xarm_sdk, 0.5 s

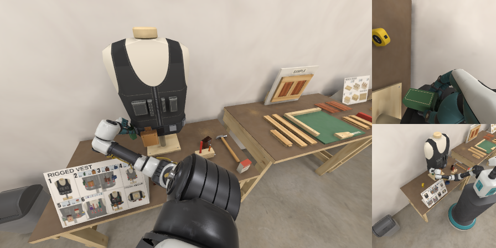R 479 -535 299, -28 -63 -73, 91 -41 0, 31, tips 15 23 124, 23 68 126, 6 69 125, -10 43 56, -22 41 51. Base. Head -75 39. Camera 18 -87 802, 19 -75 -63, -97 -26 1
arm.set_servo_cartesian([478.5, -534.7, 298.5, 179.6, 43.2, 65.7])
arm.set_gripper_position(275)
arm.move_thumb(15.4, 22.5, 124.2)
arm.move_index(23.0, 68.5, 125.5)
arm.move_middle(5.8, 68.8, 124.8)
arm.move_ring(-10.1, 42.9, 55.9)
arm.move_little(-21.8, 41.4, 50.9)
base.move(0.0, 0.0, 0.0)
head.move(-75.1, 39.0)

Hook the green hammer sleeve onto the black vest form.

arm.set_servo_cartesian([477.9, -534.7, 294.3, 179.6, 43.2, 65.7])
arm.set_gripper_position(299)
arm.move_thumb(15.1, 20.3, 124.2)
arm.move_index(23.0, 70.6, 125.6)
arm.move_middle(5.8, 70.9, 124.8)
arm.move_ring(-10.2, 43.2, 55.8)
arm.move_little(-21.4, 41.3, 50.9)
